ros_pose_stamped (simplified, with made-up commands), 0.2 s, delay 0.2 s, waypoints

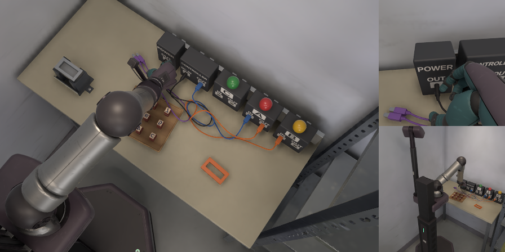R 627 58 82, 23 54 -81, 92 -40 -1, 24, tips 15 20 124, 15 74 125, 6 43 74, -10 40 66, -22 39 60. Camera 183 -386 1461, 24 16 -96, 58 -81 0
pose: {position: {x: 0.6273, y: 0.0582, z: 0.0822}, orientation: {x: -0.797, y: -0.520, z: -0.254, w: 0.172}}
gripper: {position: 0.0239}
thumb: {thumb_x: 0.0146, thumb_y: 0.0199, thumb_z: 0.1243}
index: {index_x: 0.0152, index_y: 0.0741, index_z: 0.1254}
middle: {middle_x: 0.0063, middle_y: 0.0434, middle_z: 0.0740}
ring: {ring_x: -0.0099, ring_y: 0.0401, ring_z: 0.0661}
little: {little_x: -0.0216, little_y: 0.0391, little_z: 0.0598}

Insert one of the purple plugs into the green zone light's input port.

pose: {position: {x: 0.6278, y: 0.1222, z: 0.0650}, orientation: {x: -0.766, y: -0.601, z: -0.176, w: 0.145}}
thumb: {thumb_x: 0.0147, thumb_y: 0.0196, thumb_z: 0.1243}
middle: {middle_x: 0.0057, middle_y: 0.0437, middle_z: 0.0730}
ring: {ring_x: -0.0099, ring_y: 0.0400, ring_z: 0.0661}
little: {little_x: -0.0217, little_y: 0.0394, little_z: 0.0593}
